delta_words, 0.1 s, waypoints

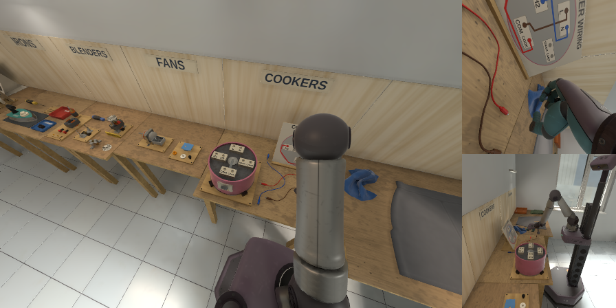R 486 695 325, 62 77 -13, 32 -10 94, 14, tips 18 27 107, 17 67 108, 6 44 75, -10 40 66, -21 39 59. Base. Camera 795, 0 78 62, 100 0 0

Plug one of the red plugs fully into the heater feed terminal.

R right 4 down 10 near 1 tipnear 3 ccw 2 tipright 1 open 1t500500500i500499499m500500500r500500500l500500500 B500499500
